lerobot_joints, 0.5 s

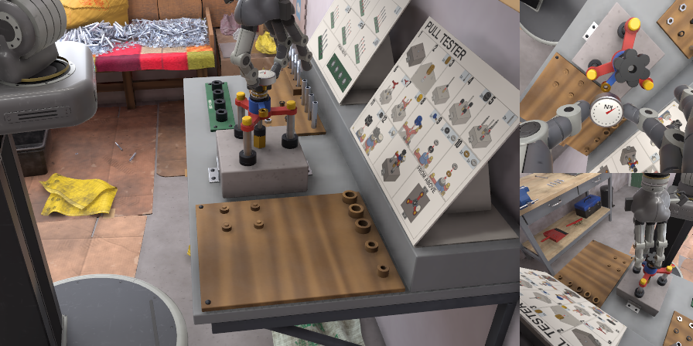R joints 30 11 15 116 -19 61 -61, 500 -114 269, 3 0 -100, 86 51 2, 39, tips 0 -32 176, 30 95 176, 0 30 178, -30 95 176. Torso joints 777. Camera 220 -1124 716, 22 81 -55, 97 -26 0
{"j1.pos": 30.0, "j2.pos": 10.5, "j3.pos": 15.1, "j4.pos": 116.4, "j5.pos": -18.5, "j6.pos": 60.9, "j7.pos": -60.9, "grip.pos": 26, "thumb_x.pos": 0.0, "thumb_y.pos": -32.2, "thumb_z.pos": 175.7, "index_x.pos": 30.3, "index_y.pos": 94.9, "index_z.pos": 176.4, "middle_x.pos": 0.0, "middle_y.pos": 30.2, "middle_z.pos": 178.0, "ring_x.pos": -30.3, "ring_y.pos": 94.6, "ring_z.pos": 176.3, "t1.pos": 776.9}

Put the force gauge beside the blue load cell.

{"j1.pos": 29.8, "j2.pos": 11.1, "j3.pos": 15.2, "j4.pos": 116.9, "j5.pos": -17.8, "j6.pos": 60.2, "j7.pos": -60.1, "grip.pos": 16, "thumb_x.pos": 0.0, "thumb_y.pos": -19.6, "thumb_z.pos": 172.0, "index_x.pos": 30.3, "index_y.pos": 94.5, "index_z.pos": 176.6, "middle_x.pos": 0.0, "middle_y.pos": 10.6, "middle_z.pos": 172.1, "ring_x.pos": -30.3, "ring_y.pos": 94.7, "ring_z.pos": 176.2, "t1.pos": 776.9}
